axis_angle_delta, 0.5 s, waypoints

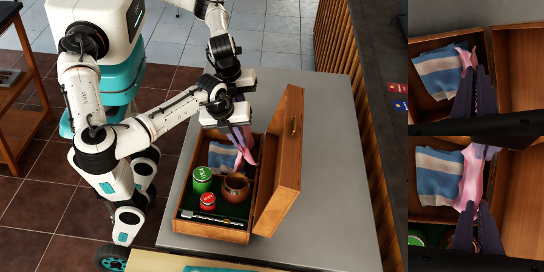R 473 -241 156, 32 27 -91, 95 -9 30, 8. L 482 -149 156, 30 -3 -95, 95 -9 30, 3. Base. Camera 451 -1074 973, -7 72 -69, 99 10 0

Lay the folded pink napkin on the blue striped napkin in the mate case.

right position: -5.1 0.6 -7.2; rotation: -0.13 -0.99 -0.04 6.1; gripper: 0.4
left position: -5.1 0.8 -7.3; rotation: -0.10 -0.99 -0.08 6.1; gripper: 0.6
base: 0.0 0.0 0.0
